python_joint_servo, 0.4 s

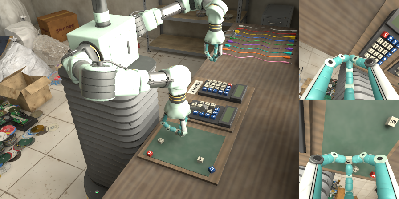R joints 112 38 -119 114 -104 83 -32, 450 -187 54, 0 0 -100, -22 -98 0, 17, tips 0 -18 132, 14 8 133, -13 7 132. L joints 107 61 -97 116 -117 115 -12, 425 314 122, 0 1 -100, 88 -48 -1, 0, tips 0 9 147, 7 -3 147, -6 -3 147. Torso joints 317. Base. Camera 769 -892 744, -43 70 -57, 88 47 -8
right.servo_j([1.954, 0.670, -2.069, 1.988, -1.810, 1.456, -0.561])
right.gripper.move(0.017)
right.move_thumb(0.000, -0.018, 0.132)
right.move_index(0.014, 0.008, 0.133)
right.move_middle(-0.013, 0.007, 0.132)
left.servo_j([1.871, 1.062, -1.696, 2.016, -2.049, 2.006, -0.211])
left.gripper.move(0.000)
left.move_thumb(0.000, 0.009, 0.147)
left.move_index(0.007, -0.003, 0.147)
left.move_middle(-0.006, -0.003, 0.147)
torso.move(0.317)
base.move(0.000, 0.000, 0.000)

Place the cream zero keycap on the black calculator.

right.servo_j([1.886, 0.442, -1.934, 1.934, -1.818, 1.507, 0.427])
right.gripper.move(0.002)
right.move_thumb(0.000, -0.014, 0.131)
right.move_index(0.011, 0.005, 0.130)
right.move_middle(-0.010, 0.006, 0.130)
left.servo_j([1.872, 1.062, -1.695, 2.016, -2.048, 2.007, -0.211])
left.gripper.move(0.001)
left.move_thumb(0.000, 0.005, 0.145)
left.move_index(0.002, 0.000, 0.144)
left.move_middle(-0.002, 0.000, 0.145)
